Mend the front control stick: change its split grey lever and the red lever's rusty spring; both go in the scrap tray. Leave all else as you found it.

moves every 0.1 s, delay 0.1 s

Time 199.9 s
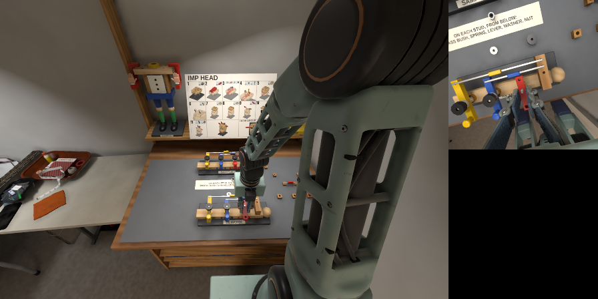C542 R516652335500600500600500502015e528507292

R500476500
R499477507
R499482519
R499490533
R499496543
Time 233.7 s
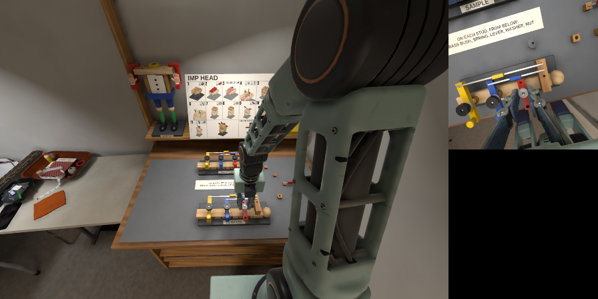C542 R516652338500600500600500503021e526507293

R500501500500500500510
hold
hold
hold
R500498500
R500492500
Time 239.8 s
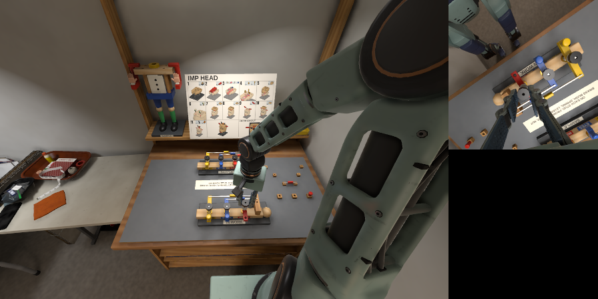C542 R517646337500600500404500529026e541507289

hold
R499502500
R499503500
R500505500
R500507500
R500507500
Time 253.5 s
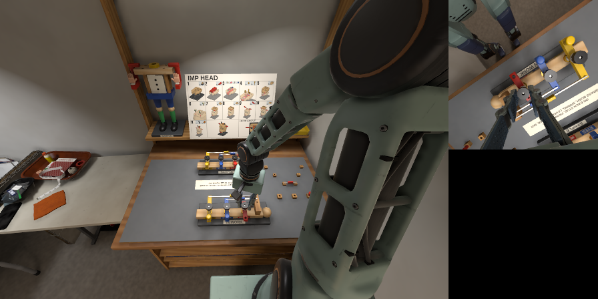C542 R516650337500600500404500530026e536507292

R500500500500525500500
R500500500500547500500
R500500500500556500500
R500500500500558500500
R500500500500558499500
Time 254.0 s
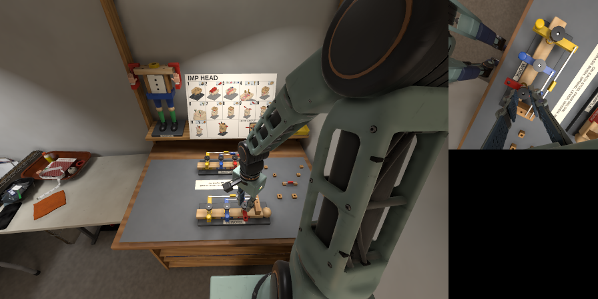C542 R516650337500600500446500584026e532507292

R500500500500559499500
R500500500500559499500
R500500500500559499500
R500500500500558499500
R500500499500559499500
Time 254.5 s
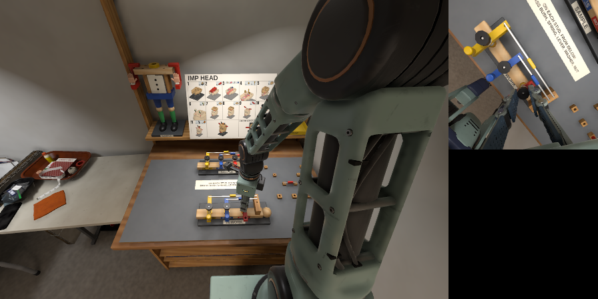C542 R516650337500600500552500585026e526506291

R499500499500558499500
R499500499500558499500
R499500499500559499500
R499500499500558499500
R499500499500559499500
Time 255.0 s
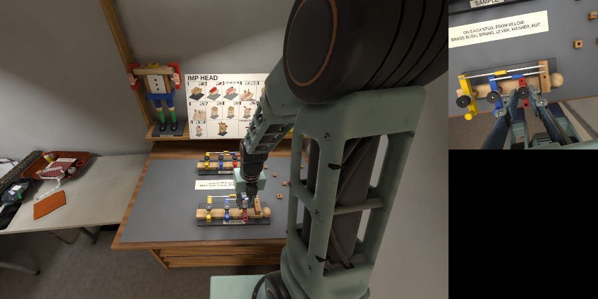C542 R516651337500600500600500491026e521506290

R499500500500558500500
R499500500500559500500
R499500500500559499500e485501497
R499500500500559499500
R499499500500559499500
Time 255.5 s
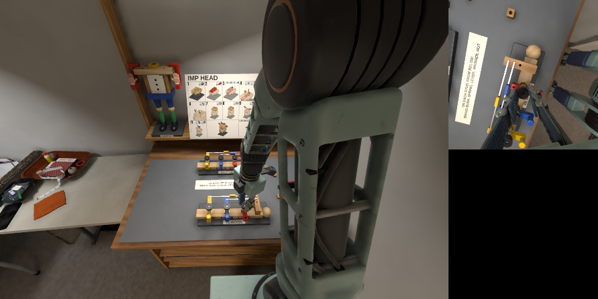C542 R516651337500600500535500406025e514507289

R499499500500558500500
R499499500500559500500
R499500500500559500500
R499499500500555500500
R499499500500534500500
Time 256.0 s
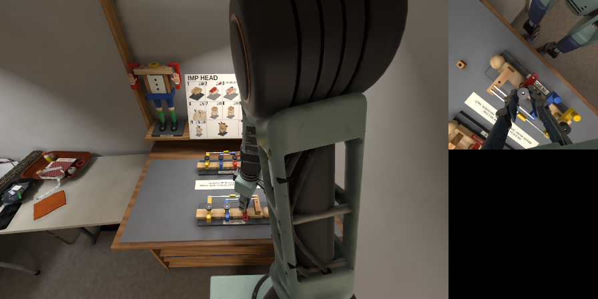C542 R516651337500600500432500426025e508508288

hold
hold
hold
R499499500499499500510
R499499500500499500508
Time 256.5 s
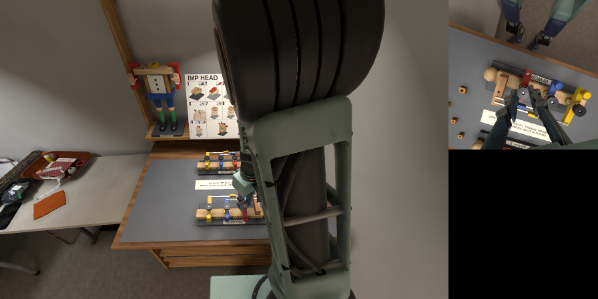C542 R516651337500600500419500442026e507508288

hold
R500500499500500500500
R500498500499487500500
R500494500500463500500
R500493500500446500500
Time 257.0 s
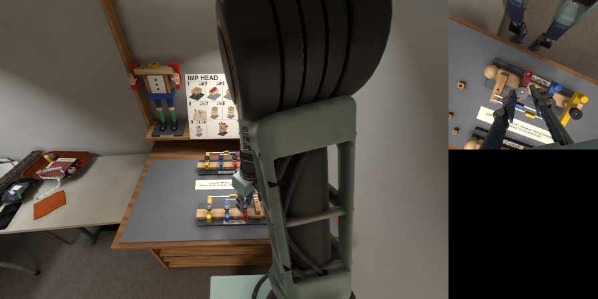C542 R516649337500600500437500423033e510507287

R501496499500442500500
R500499500500441500500
R500501500500441501500
R500500500500441501500
R500500500500441500500
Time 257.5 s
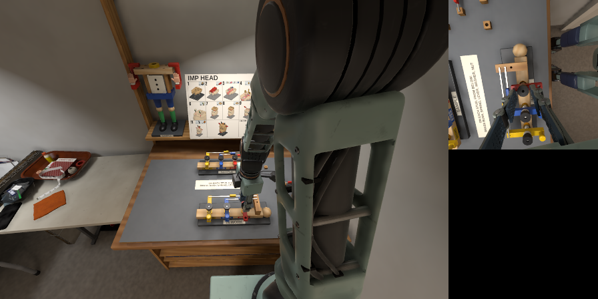C542 R516648337500600500541500409033e516506287

R500500500500441500500
R500500500500442501500
R501500500500442501500
R501500500500441500500
R500500500500441500500
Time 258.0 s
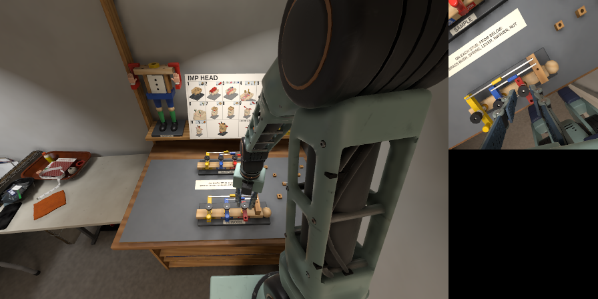C542 R516648337500600500600500497033e521506288

R499500500500441500500
R500500500500441500500
R500500500500441501500
R500500500499441501500
R501500500500441500500
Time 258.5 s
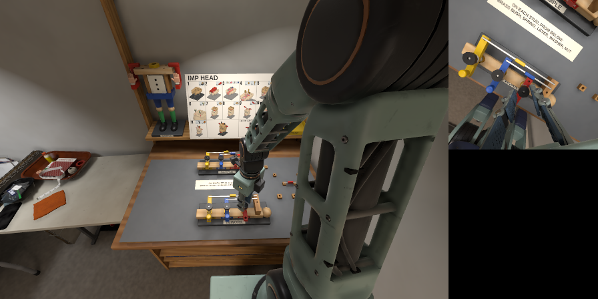C542 R516648337500600500547500588033e526506289

R500500500500441500500
R500500500500441500500
R500501500500442501500
R500503500500442501500
R500504500500442500500
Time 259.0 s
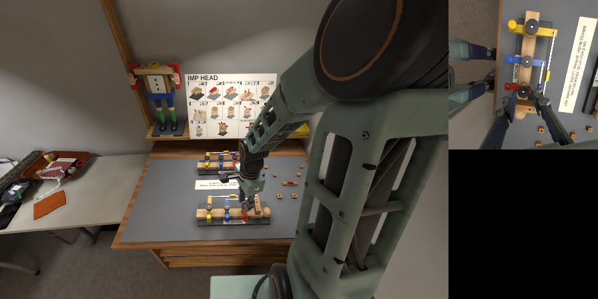C542 R516649337500600500441500581033e531506290

R500505500500441500500
R500505500500454500500
R501503500500478500500e501501503
R500500500500495500467
hold
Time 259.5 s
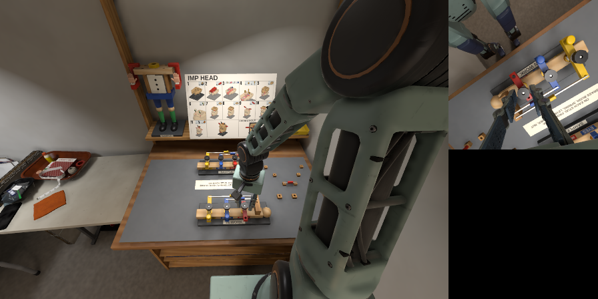C542 R516651337500600500404500529033e533507292

R500500500
hold
hold
hold
R500500500500514500500
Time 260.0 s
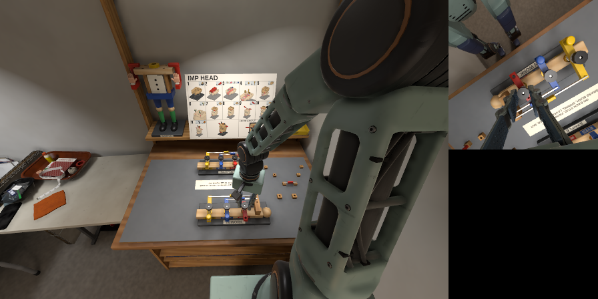C542 R516650337500600500404500529026e533507292

R500500500500537500500
R500500500500553500500
R500500500500558500500
R500500500500559500500
R500500500500560499500
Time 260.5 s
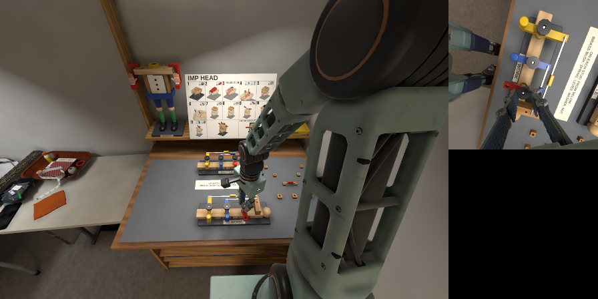C542 R516650337500600500466500594026e529507291

R500500500500558499500
R500500500500558499500
R499500500500559500500
R499500500500560500500
R499500500500560499500
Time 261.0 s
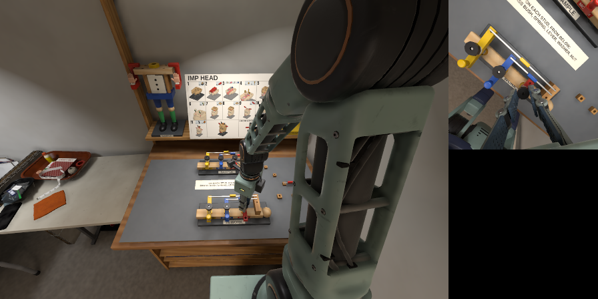C542 R516651337500600500569500572026e524506290

R499500499500559499500
R499500499500559499500
R499500499500560499500e486501498
R499500500500558499500
R499500500500559499500
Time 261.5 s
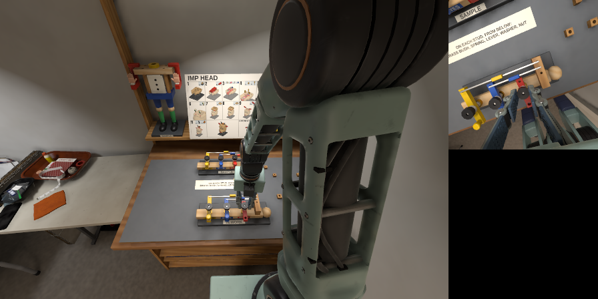C542 R516651337500600500595500469026e517507289

R499500500500559500500
R499500500500559500500
R499500500500558500500
R498500500500559500500
R498500500500560500500
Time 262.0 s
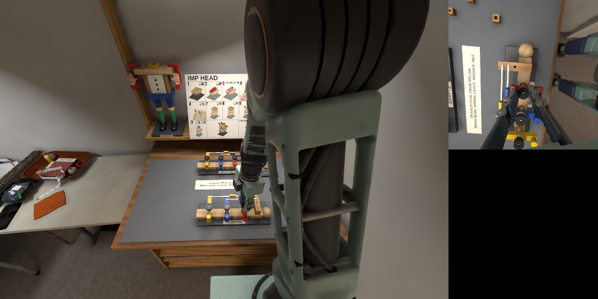C542 R516651337500600500514500401026e511507289

R498500500499559500500e482504498
R499500500499559500500
R499500500499558499500
R499500500499545500500
R499500500500521500500
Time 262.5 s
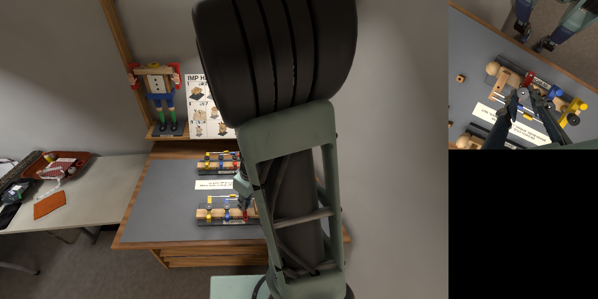C542 R517651337500600500422500437025e503509288

hold
hold
R499500500500500500510
R499500500500500500508
hold
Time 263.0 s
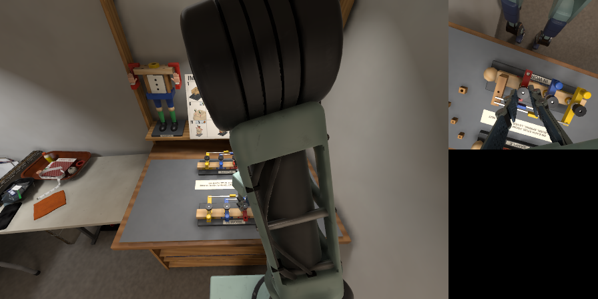C542 R516651337500600500419500442034e502510287

hold
R500499499500495500500
R500496499500475500500
R500493500500453500500
R501494501500443501500
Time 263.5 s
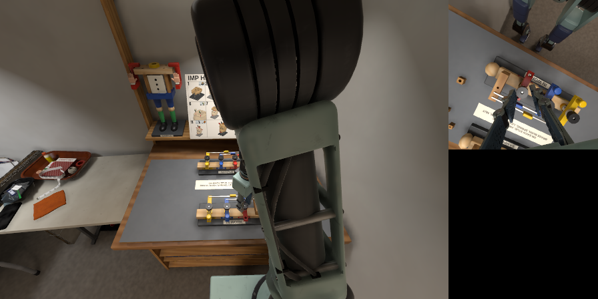C542 R516649337500600500445500417033e506508286

R500497500500441501500
R500500500500442500500
R500500500500441500500
R500500500500441500500
R500500500500441501500
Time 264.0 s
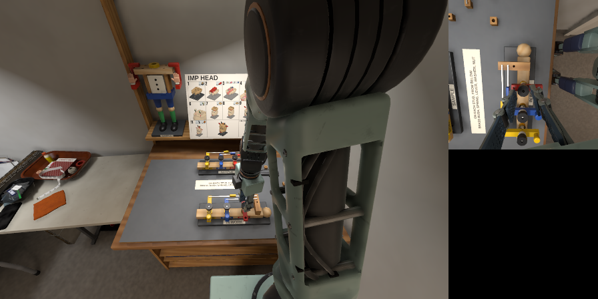C542 R516648337500600500551500414033e514506287

R500500499500441501500
R501500500500441500500
R500500500500441500500
R500500500500441501500
R500500500500441501500
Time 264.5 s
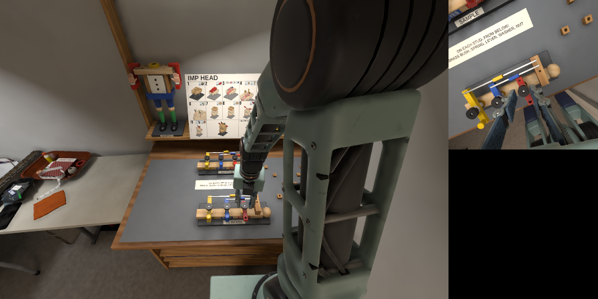C542 R516648337500600500600500509033e520506288

R500500500500442500500
R500500500500441500500
R500500500500441500500
R500500500500441500500
R500500500500442501500
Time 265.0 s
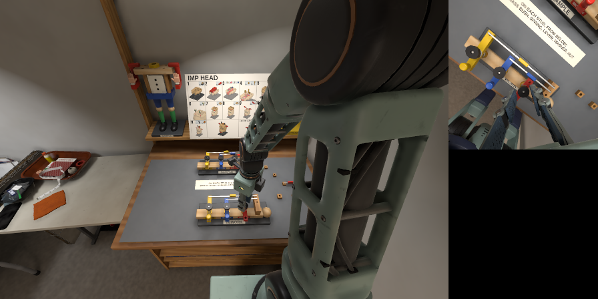C542 R516648337500600500536500593033e524506288

R500500500500442501500
R501500500500442500500
R500502499500441500500
R500504500500441500500e505501505
R500505500500441500500e505502507
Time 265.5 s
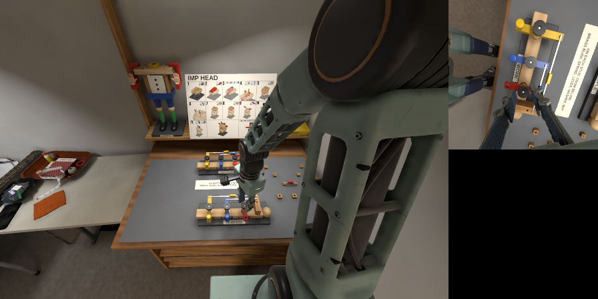C542 R516649337500600500433500574033e529506290

R500505500500444500500e508503507
R500504500500465501500e506502504
R500501500500488501467
hold
hold
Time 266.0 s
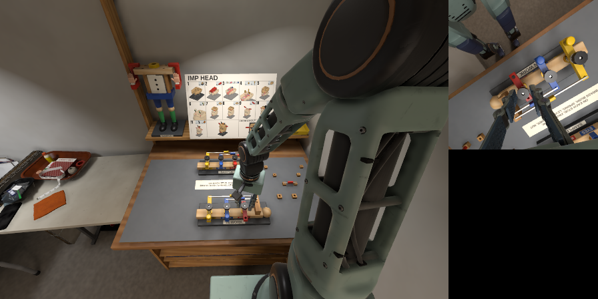C542 R516651337500600500404500529027e531507292

hold
hold
hold
R500500501500504500500
R500500501500524499500
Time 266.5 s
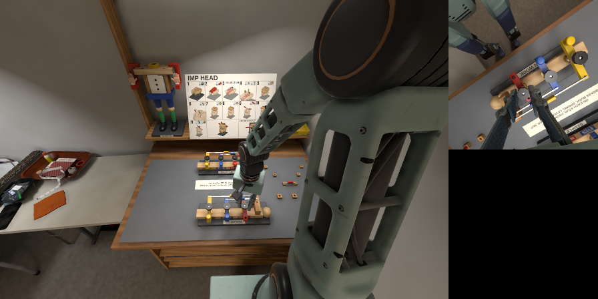C542 R516651337500600500405500531026e531507292

R500500501500546499500
R500500501500555499500
R500500500500557499500
R500500500500557500500
R500500500500557500500
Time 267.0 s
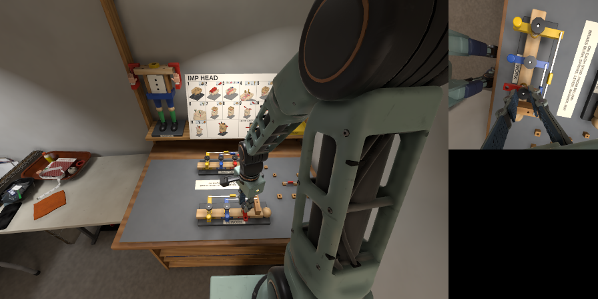C542 R516651337500600500473500596026e526506291

R500500500500557499500
R500500500499557499500
R500500500500557500500
R500500499500557500500
R500500499500558500500
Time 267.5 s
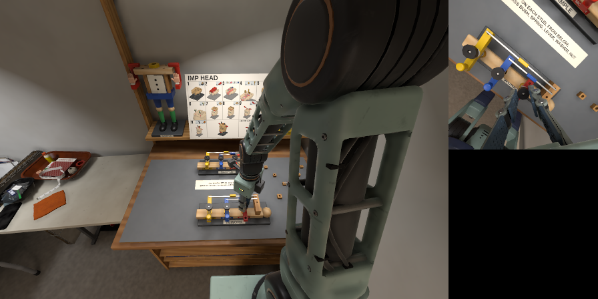C542 R516651337500600500572500569025e521507290

R500500499500557500500
R499500499499557499500
R499500499499557499500e485502498
R499500499500556500500
R499500499500556500500
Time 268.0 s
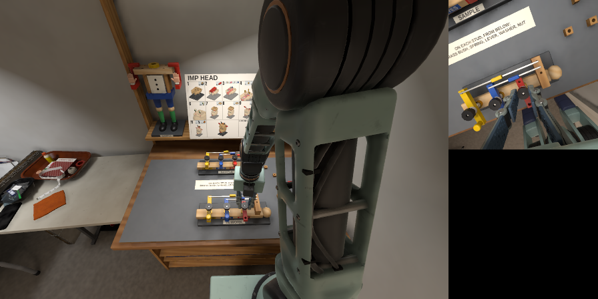C542 R516651337500600500595500470025e515507289

R499500499500558500500
R498500499500558500500
R498500500500558500500
R498500500500559500500
R498500500500560500500e481504498
